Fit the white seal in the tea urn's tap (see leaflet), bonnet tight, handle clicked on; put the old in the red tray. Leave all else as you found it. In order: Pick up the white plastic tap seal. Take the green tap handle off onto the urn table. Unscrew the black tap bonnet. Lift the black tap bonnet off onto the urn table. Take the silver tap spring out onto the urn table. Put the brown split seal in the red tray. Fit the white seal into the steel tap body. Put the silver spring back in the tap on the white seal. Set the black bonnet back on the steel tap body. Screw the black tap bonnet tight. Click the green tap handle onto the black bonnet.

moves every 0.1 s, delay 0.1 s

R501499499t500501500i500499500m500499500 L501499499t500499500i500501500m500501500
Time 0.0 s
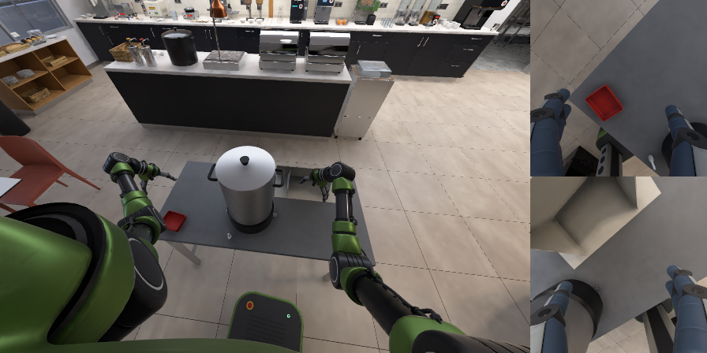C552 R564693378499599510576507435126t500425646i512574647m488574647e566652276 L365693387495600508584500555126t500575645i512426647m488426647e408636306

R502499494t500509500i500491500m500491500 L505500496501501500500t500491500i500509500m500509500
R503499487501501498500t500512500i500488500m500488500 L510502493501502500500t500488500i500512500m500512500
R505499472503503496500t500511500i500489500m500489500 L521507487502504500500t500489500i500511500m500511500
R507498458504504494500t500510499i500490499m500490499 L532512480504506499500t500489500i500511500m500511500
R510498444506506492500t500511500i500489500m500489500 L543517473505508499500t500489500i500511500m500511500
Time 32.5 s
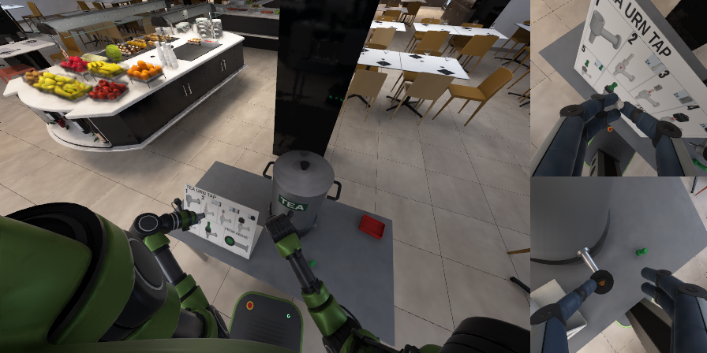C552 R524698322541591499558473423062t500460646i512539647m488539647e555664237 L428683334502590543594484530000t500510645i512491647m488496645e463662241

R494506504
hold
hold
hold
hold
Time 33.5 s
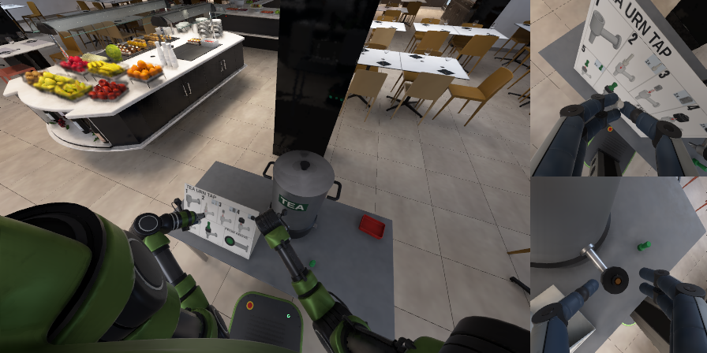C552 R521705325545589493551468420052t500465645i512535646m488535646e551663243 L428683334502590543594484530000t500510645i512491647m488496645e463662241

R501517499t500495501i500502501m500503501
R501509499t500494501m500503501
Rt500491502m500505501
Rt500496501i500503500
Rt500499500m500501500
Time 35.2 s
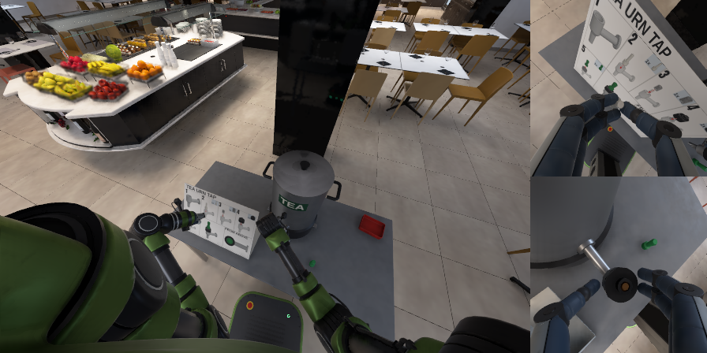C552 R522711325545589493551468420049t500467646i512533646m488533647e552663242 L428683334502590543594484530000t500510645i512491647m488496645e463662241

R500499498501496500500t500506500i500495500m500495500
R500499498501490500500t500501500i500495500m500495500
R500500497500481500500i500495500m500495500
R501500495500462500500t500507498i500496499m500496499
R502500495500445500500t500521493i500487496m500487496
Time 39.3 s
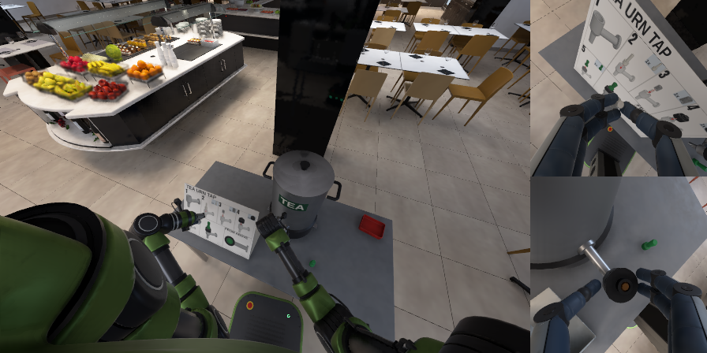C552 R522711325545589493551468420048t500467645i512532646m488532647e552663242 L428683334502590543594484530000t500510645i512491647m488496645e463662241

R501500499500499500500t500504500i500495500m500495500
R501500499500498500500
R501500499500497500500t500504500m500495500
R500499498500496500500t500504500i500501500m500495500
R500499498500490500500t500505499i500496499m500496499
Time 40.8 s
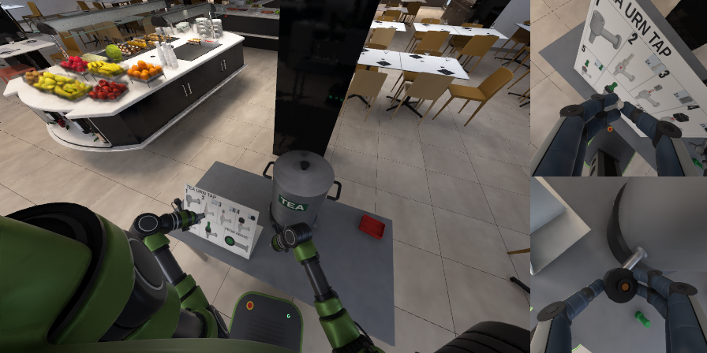C552 R522711324507589545580468551037t500473644i512527646m488527646e561664226 L428683334502590543594484530000t500510645i512491647m488496645e463662241

R504499498499443500500
R503499498499463500500
R502499498500481500500
hold
hold
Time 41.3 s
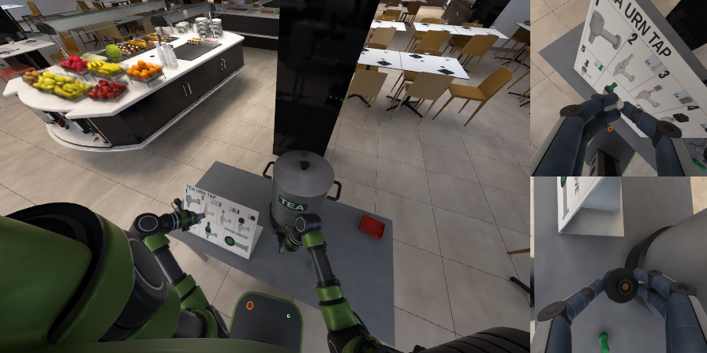C552 R522711323478589540534469589037t500473644i512527646m488527646e558664232 L428683334502590543594484530000t500510645i512491647m488496645e463662241

hold
hold
R500499498500502499500t500515496i500487497m500487497
R500499498500503499500t500500501i500499500m500499500
R500499497500506499500t500499500i500501500m500501500
R500499498500511500500t500498500i500502500m500502500
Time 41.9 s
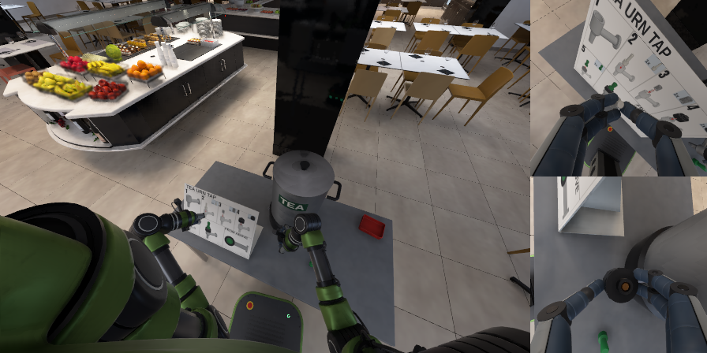C552 R523711324479589540535468588040t500472645i512529646m488529647e558664233 L428683334502590543594484530000t500510645i512491647m488496645e463662241

R499499498500521500500t500498500i500502500m500502500
R498499499500533500500t500498500
R497500499500547500500
R496499500500558500500
R496499500501564500500
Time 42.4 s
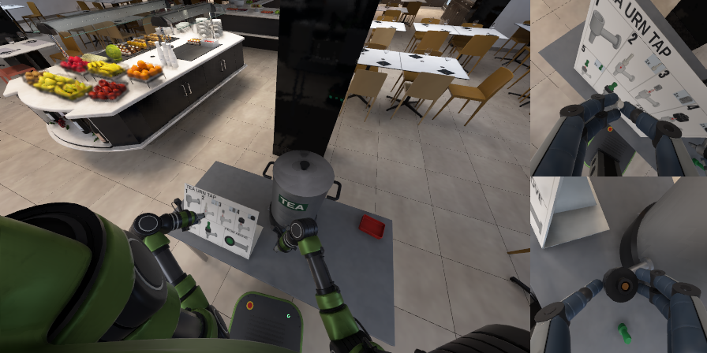C552 R522711324498589545568468566045t500469645i512531647m488531647e559664229 L428683334502590543594484530000t500510645i512491647m488496645e462662241

R495499501501567500500
R496499502501568501500
R496499503501568501500
R497500503501568501500t500501499
R498499503501567501500
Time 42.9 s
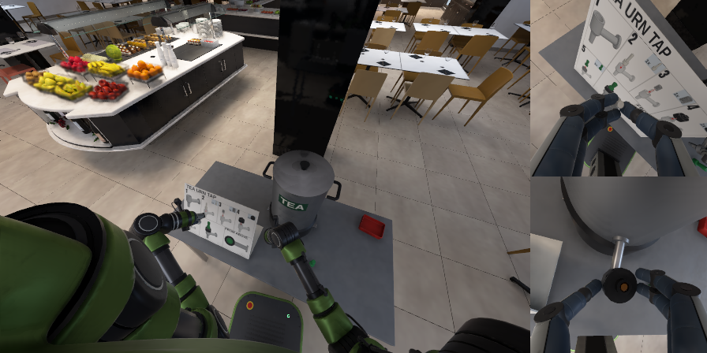C552 R522711325537589526592467480046t500468645i512531647m488531647e559664230 L428683334502590543594484530000t500510645i512491647m488496645e463662241

R499499502501561500500
R500499502501552500500
R500499501501535500500
hold
Rt500499501i500501500m500501500
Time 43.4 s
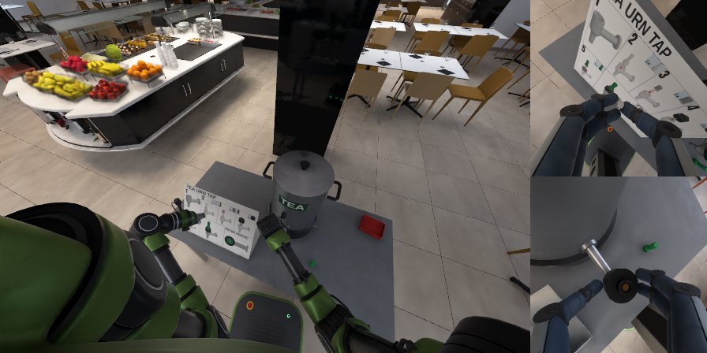C552 R522711325545589494553468421045t500469644i512531647m488531647e552663241 L428683334502590543594484530000t500510645i512491647m488496645e463662241

hold
Rt500498502
Rm500501500
Rt500504501i500495500m500495500
R500500499500498500500
Rt500505500i500495500m500495500
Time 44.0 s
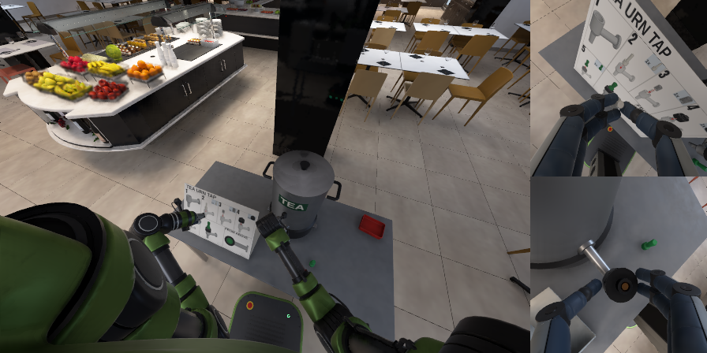C552 R522711325545589493551468420044t500469646i512530647m488530647e552663242 L428683334502590543594484530000t500510645i512491647m488496645e463662241

R500500498500497500500t500501500i500499500m500499500
R500499498500493500500t500512497i500491498m500490498
R500499498500487500500t500524491i500482494m500481494
R500500496500472500500t500532486i500474492m500474491
R501499495500453500500
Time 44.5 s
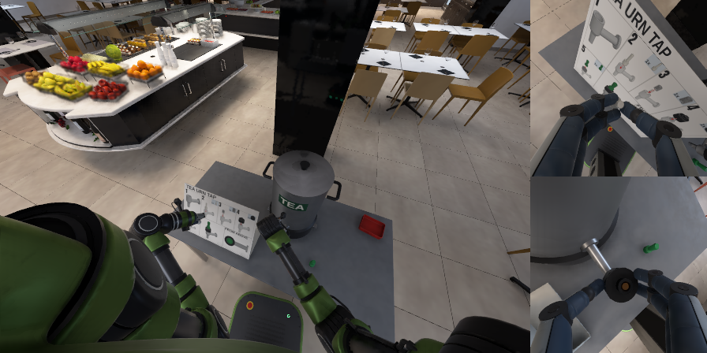C552 R522711325545589498559468426038t500473645i512528646m488528647e552663241 L428683334502590543594484530000t500510645i512491647m488496645e463662241

R502499493500438500500t500530487i500474492m500474491
R503499493500430501500
R503499493500427501500
R504499494500426501500
R505499495500426500500
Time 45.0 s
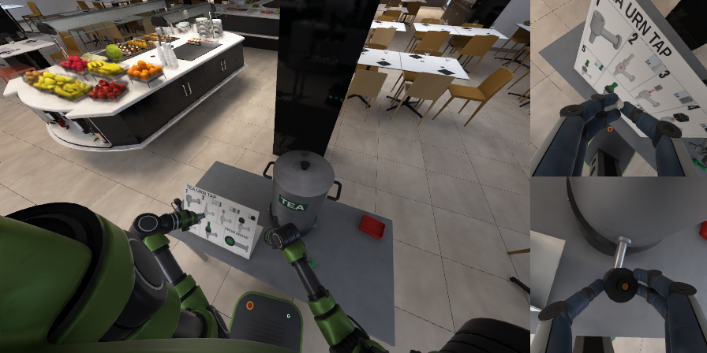C552 R522711324529589535595468502037t500473645i512527646m488527646e560664229 L428683334502590543594484530000t500510645i512491647m488496645e463662241

R505499496500426500500
R505499497500430500500
R505499498499436500500
R504499498499452500500
R502499498499472500500
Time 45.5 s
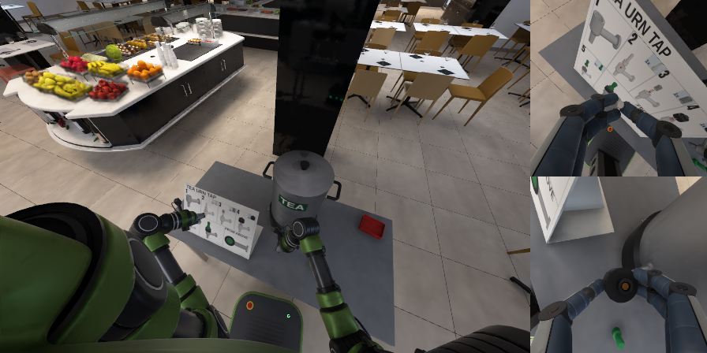C552 R522711324485589543548468582037t500473644i512527646m488527646e559664229 L428683334502590543594484530000t500510645i512491647m488496645e462662241

hold
hold
hold
hold
R500499498500501500500t500523492i500481494m500481494
R500499498500503500500t500508498i500493499m500493499
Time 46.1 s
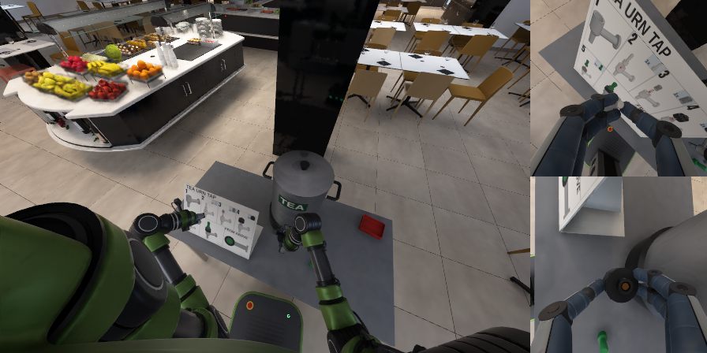C552 R522711324478589540533469589037t500473644i512527646m488527646e558664233 L428683334502590543594484530000t500510645i512491647m488496645e463662241

R500499498500506500500t500499500i500501500m500501500
R499499498500511500500t500498500i500502500m500502500
R499500498500521500500t500497500i500503500m500502500
R498500499500532500500t500497500m500502500
R497500499500546500500i500502500
